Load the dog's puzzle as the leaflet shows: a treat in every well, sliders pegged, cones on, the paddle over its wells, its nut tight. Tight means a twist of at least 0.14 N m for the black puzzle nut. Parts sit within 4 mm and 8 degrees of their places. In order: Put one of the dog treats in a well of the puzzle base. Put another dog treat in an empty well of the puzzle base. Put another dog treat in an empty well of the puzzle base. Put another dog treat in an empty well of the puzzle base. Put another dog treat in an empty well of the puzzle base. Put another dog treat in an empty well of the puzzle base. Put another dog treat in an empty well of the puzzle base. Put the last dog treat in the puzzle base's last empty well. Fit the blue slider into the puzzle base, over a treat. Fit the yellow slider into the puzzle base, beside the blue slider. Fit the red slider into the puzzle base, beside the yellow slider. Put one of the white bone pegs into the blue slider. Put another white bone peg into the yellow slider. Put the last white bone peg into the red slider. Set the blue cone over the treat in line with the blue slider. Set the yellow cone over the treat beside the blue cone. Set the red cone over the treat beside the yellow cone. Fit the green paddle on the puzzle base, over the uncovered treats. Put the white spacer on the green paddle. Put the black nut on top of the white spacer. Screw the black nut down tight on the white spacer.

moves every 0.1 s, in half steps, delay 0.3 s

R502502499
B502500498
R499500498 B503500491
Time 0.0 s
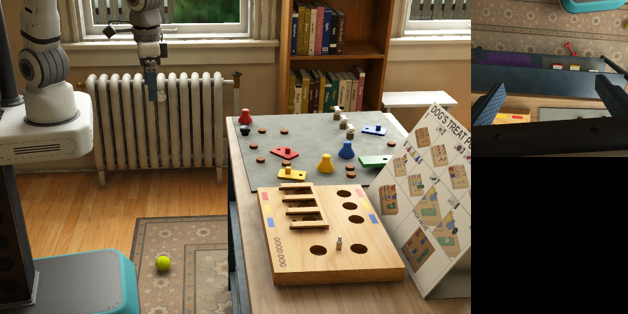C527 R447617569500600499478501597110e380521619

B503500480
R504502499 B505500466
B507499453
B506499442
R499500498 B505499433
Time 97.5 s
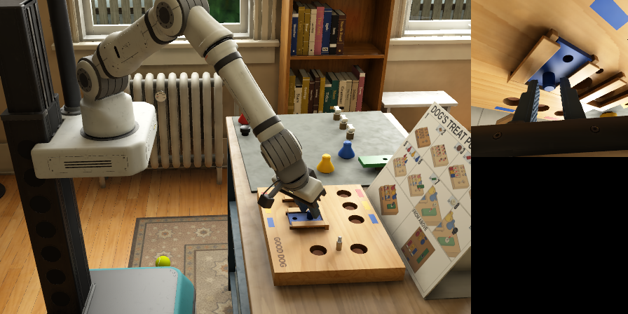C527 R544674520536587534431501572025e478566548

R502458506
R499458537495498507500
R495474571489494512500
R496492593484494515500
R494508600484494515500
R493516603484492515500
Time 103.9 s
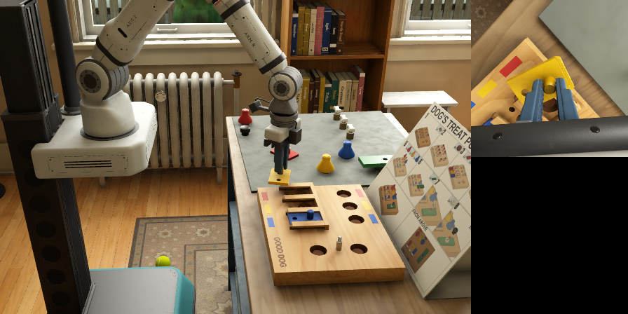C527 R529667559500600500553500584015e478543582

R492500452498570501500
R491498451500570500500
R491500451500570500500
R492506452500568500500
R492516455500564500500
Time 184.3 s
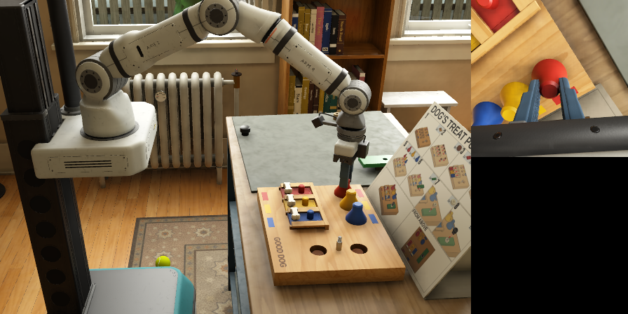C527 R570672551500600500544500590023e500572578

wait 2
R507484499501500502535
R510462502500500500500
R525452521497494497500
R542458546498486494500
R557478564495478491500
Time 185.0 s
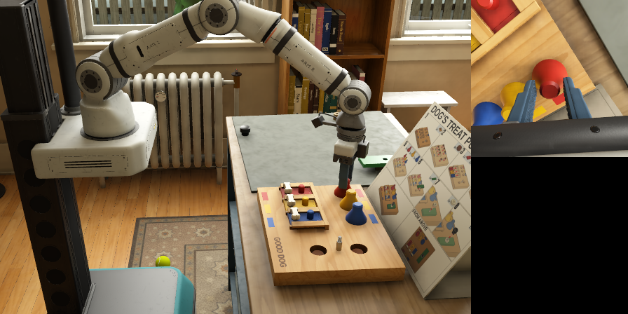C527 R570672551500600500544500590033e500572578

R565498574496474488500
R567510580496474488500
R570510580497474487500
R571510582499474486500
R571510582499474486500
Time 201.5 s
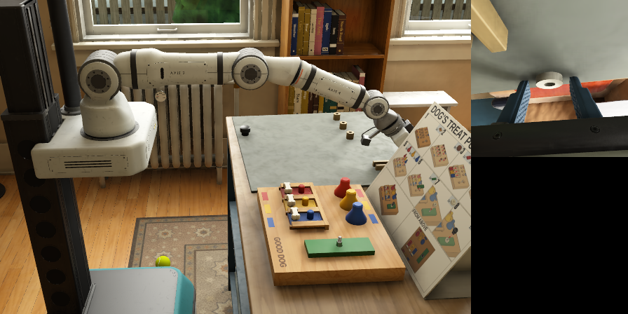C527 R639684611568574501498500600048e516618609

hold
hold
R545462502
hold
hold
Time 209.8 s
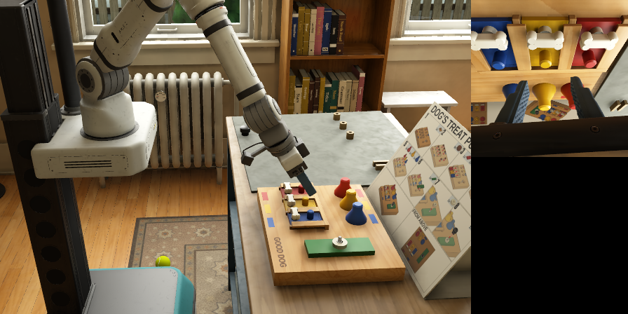C527 R544666539550586509482500598051e474547565

R471500608498490514500
R471498608497492515500
R471498608497492515500
R471500608497492515500
R470500609497492515500
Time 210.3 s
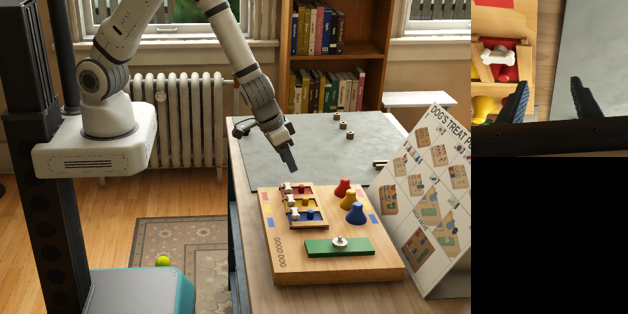C527 R536666565540591509475501597051e472539581

R468502610497492515500
R469502608497492515500
R469502608495492517500
R470500609496494514500
R471500611496494514500
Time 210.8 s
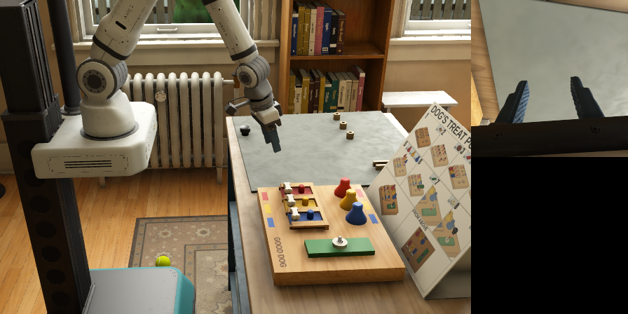C527 R526667597525596508468500595051e470535598

R470500609496492514500
R470502609496492514500
R470502609496492514500
R470504609496492514500
R470510606496492514500
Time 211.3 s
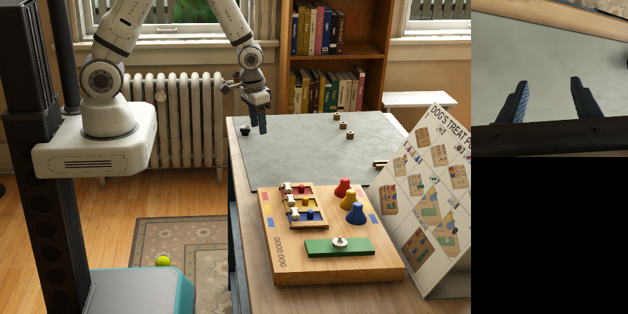C527 R517666626513599504461501592051e468533614

R472516599496494511500
R481528572496496508500
R491536540499496506500
R501528517
hold
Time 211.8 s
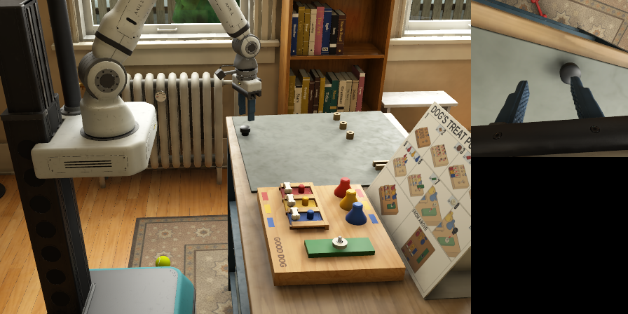C527 R509668653502600500456501590051e467536630

hold
hold
hold
R503502500
hold
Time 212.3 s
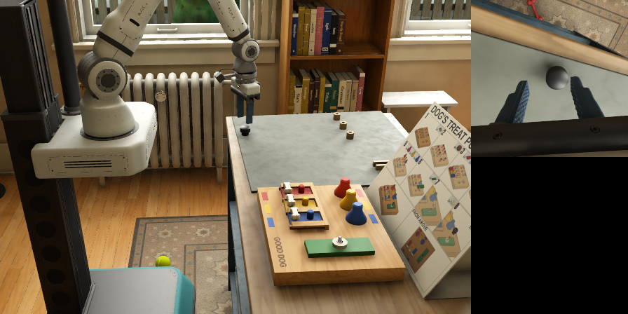C527 R509673657500600500454500589051e470539634

R503502503
hold
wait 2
R506516511
R508530519
R508542519
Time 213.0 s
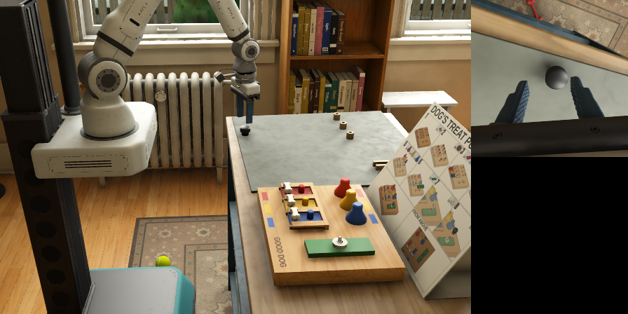C527 R508672657500600500454500589051e470539634

R504546512
R504542505
R504534502
R503522500
hold
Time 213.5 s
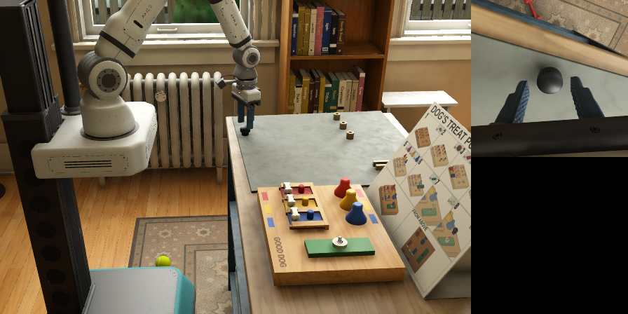C527 R509679660500600500454500589051e475544638

hold
hold
R503502500500500500460
R503502500500500500460
R503502500498500501460
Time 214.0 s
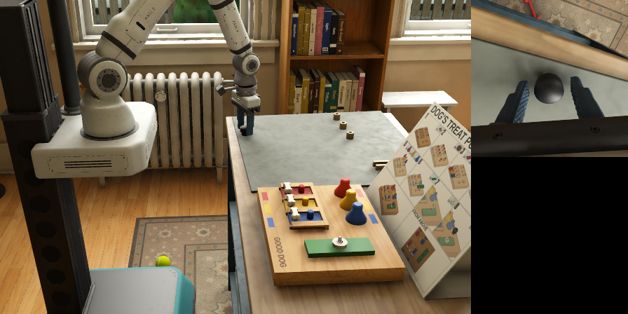C527 R509684660500600500454500589051e477547640

R504504502498500501461
R504504502
hold
hold
hold
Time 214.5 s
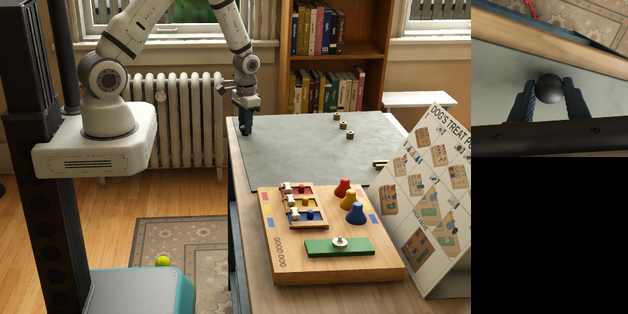C527 R509684660500600500454500589033e477547640

hold
hold
R503506500
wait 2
R504482499
R507458492500498500500
R513436469500492500500
R520434442500484500500
R529454418500476500500
R532478402498472501500
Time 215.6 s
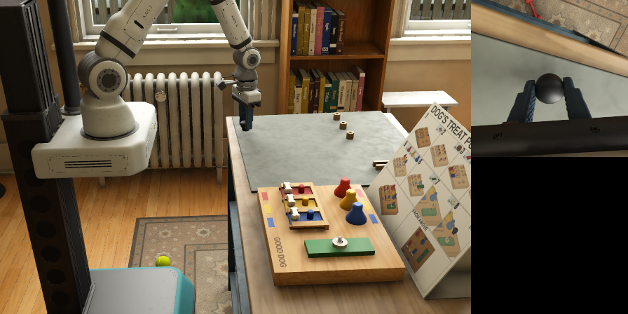C527 R509678659500600500453500588033e475544638

R534492396498470501500
R534494396500468500500
R534496396500468500500
R535496394498470501500
R535496394497470500500
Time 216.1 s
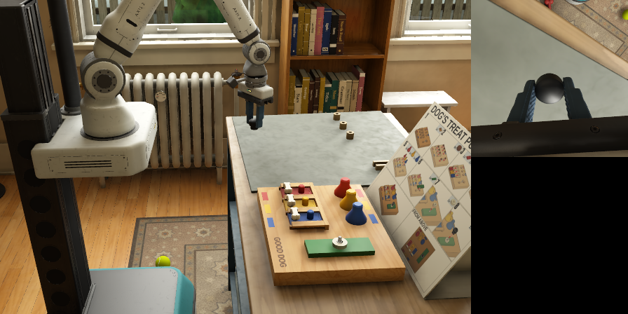C527 R516669635500600501434500575033e472537623

R535496394499470498500
R535496394499470498500
R535496394498468501500
R537496393498468501500
R535496394500470500500
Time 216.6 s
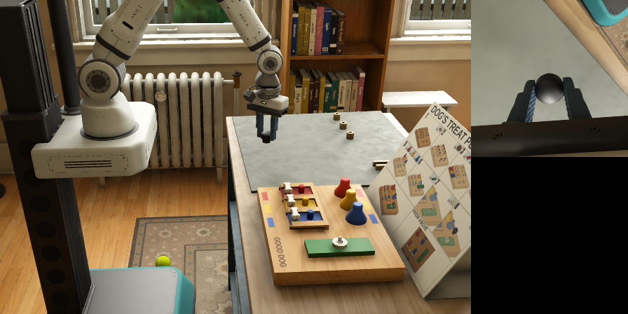C527 R524667606500600501415500553033e475537608

R535496394499470498500
R535496394499470498500
R537496393500470500500
R536496391500470500500
R534496393500470500500
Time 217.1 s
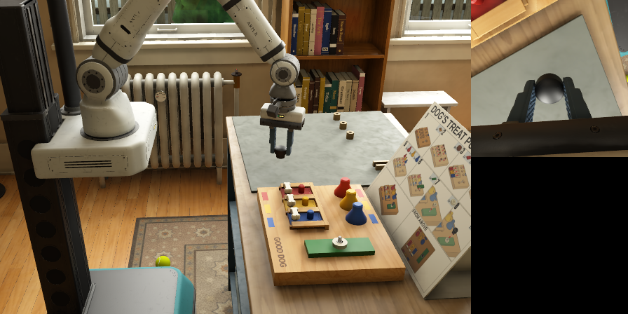C527 R532665578500600500404500527033e478541594

R535496394499470498500
R537496393499468498500
R536496391500468500500
R536496391500470500500
R536496391499470498500
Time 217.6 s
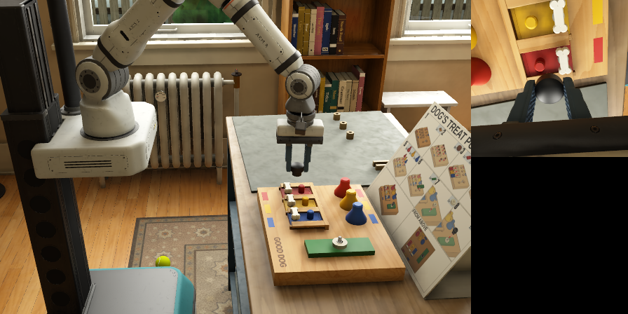C527 R540663550500600500400500499033e481547579

R536496391499470498500
R536496391500470500500
R536496391500470500500
R539498392499470498500
R539504392499470498500
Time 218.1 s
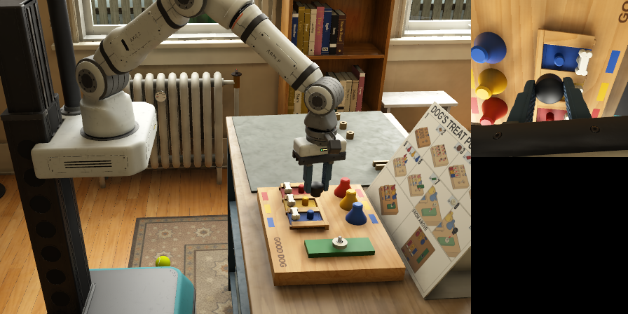C527 R548661521500600500404500471033e486559565

R537514396499472498500
R531526424499480498500
R520532455499488498500
R515522480
hold
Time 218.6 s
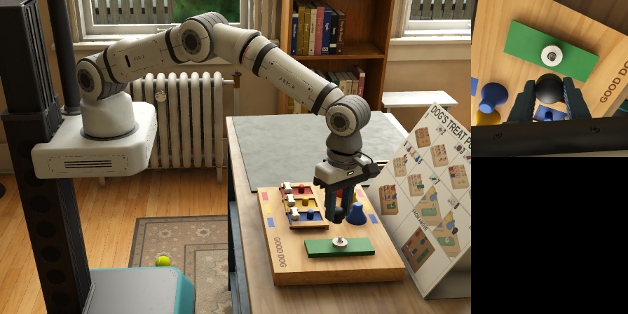C527 R555662494500600500415500447033e490580551

hold
hold
hold
hold
R509502492
hold
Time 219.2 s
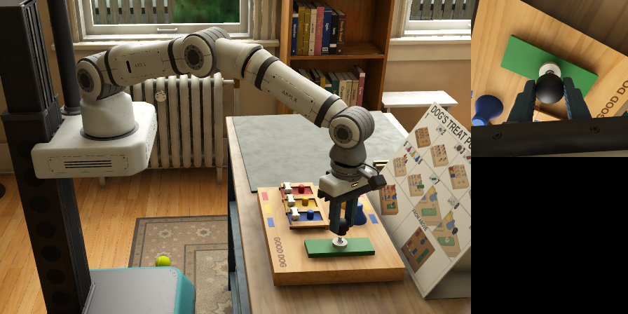C527 R556666491501600500417500444033e492588548

hold
hold
R506510495
R506520495
R506522495
R508520494
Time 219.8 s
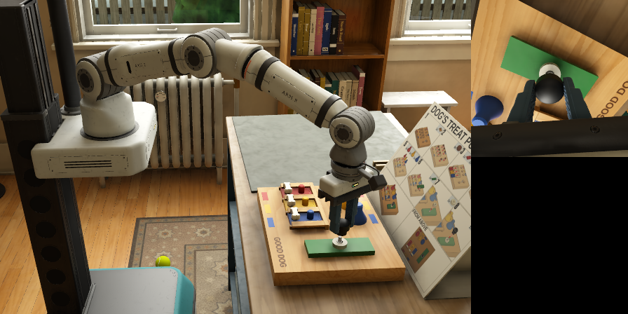C527 R556666491501600500417500444033e492589547

R508518494
R508516494
R509510495
hold
hold
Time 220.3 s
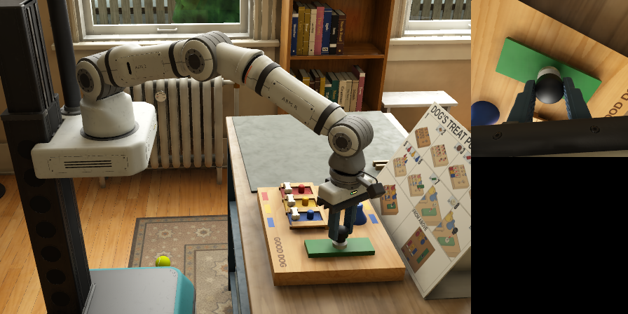C527 R556670491500600500417500444033e492590547

R508508494500548500500
R508508494500598500500
R508508494501618502500
R508508494501620502500
R508508494500622500500
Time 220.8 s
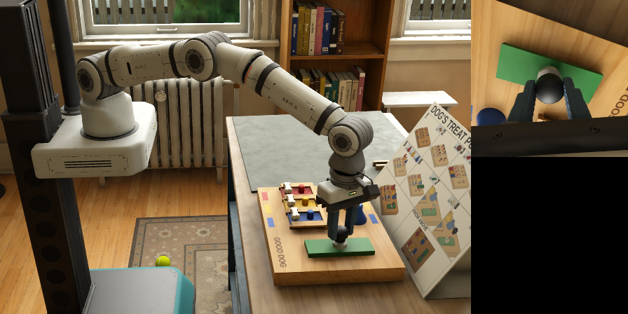C527 R556670491500600499407500464033e492590547

R508508494500622500500
R508508494501620502500
R508508494501620502500
R509508495501620502500
R508508494501620502500
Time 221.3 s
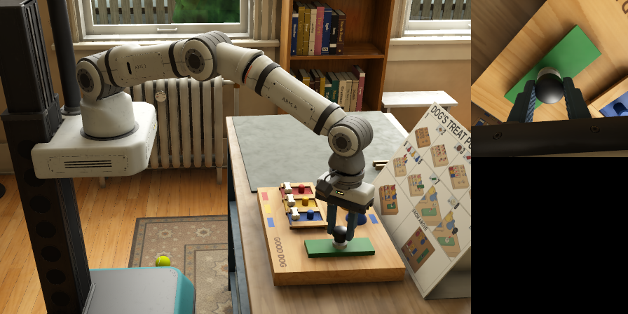C527 R556670491501600500426501567033e492590547

R508508494501622502500
R508506494501622502500
R508506494501620502500
R508506494501620502500
R508506494501620502500
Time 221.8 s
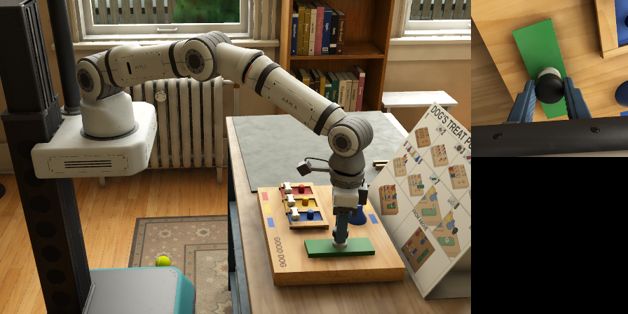C527 R556670491500600499514500599033e492590547

R508506494500620500500
R508506494500620500500
R508506494501620502500
R508506494501620502500
R508506494500620500500
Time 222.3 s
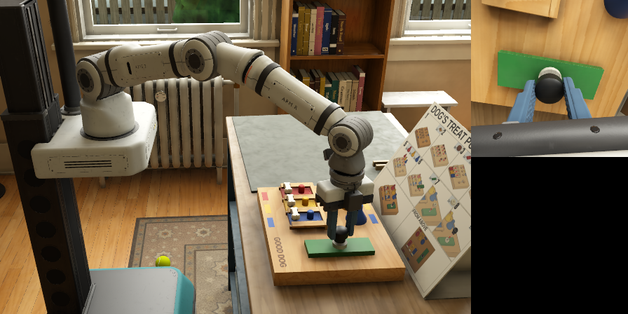C527 R556670491500600499595500532033e492590547

R508506494500620500500
R508506494501620502500
R508504494501620502500
R508504494500620500500
R508504494500618500500
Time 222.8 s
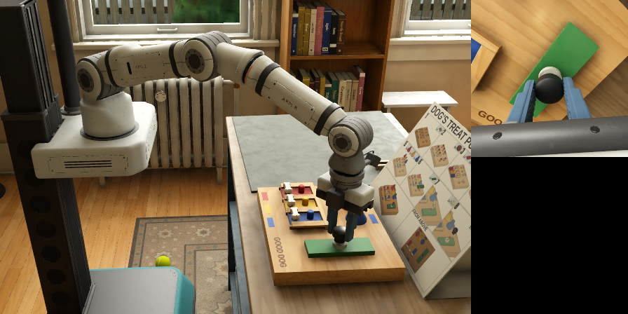C527 R556670491500600499572499430033e492590547

R508504494501610502500
R508504494501570502500
R508504494500528500500
hold
hold
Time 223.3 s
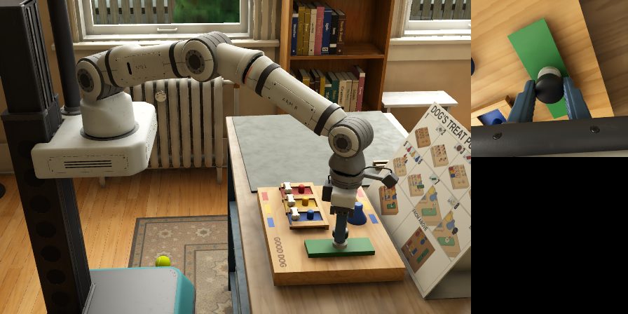C527 R556670491500600500467500406033e492591547

R508504494500498500510
hold
hold
hold
R509502495501492502500
R509502495501454502500
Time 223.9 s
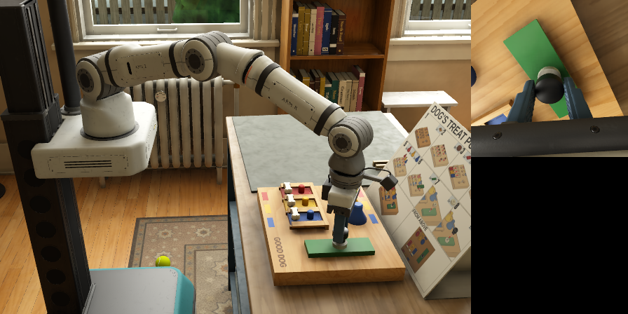C527 R556670491500600499462500408039e492590547

R509504495500410500500
R509504495500388500500
R509502495500384500500
R508502494502384499500
R508502494502384499500
